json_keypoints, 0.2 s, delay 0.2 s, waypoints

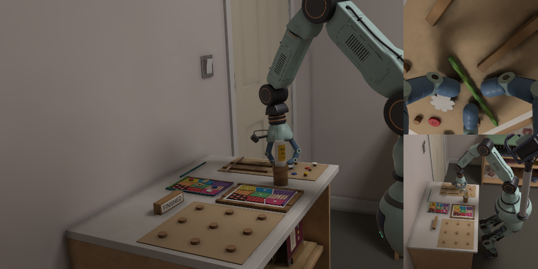R 346 -207 806, -12 5 -99, 11 -99 -6, 26, tips 0 -21 132, 18 10 133, -18 10 133. Base. Camera 50 1199 1253, 38 -90 -22, -93 -37 -7
{"arm": {"points": [360.6, -212.9, 924.9, 344.0, -184.2, 807.3, 348.9, -230.0, 804.5], "thumb": [0.0, -21.2, 132.5], "index": [18.2, 10.4, 132.8], "middle": [-18.3, 10.4, 132.8]}, "base": [0.0, 0.0, 0.000]}

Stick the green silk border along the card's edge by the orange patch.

{"arm": {"points": [360.2, -213.0, 922.7, 343.7, -187.2, 804.9, 348.4, -227.3, 802.4], "thumb": [0.0, -16.2, 132.5], "index": [14.1, 7.8, 133.2], "middle": [-13.3, 7.4, 132.8]}, "base": [-0.6, 0.3, 0.000]}
